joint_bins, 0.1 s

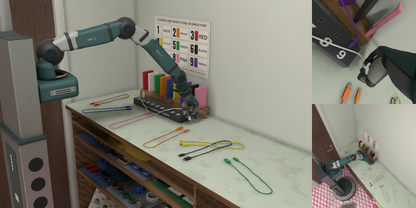R joints 18 69 70 16 -18, 682 -195 35, -24 -12 -96, 97 -5 -23, 2, tips 18 34 106, 18 57 108, 7 44 65. Torso joints 741. Base. Camera -550 -1573 732, 56 76 -32, 80 -60 -1

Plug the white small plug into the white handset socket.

129 117 138 125 134 0 128 128 128 128 128 128 128 128 128 128 128 128 128
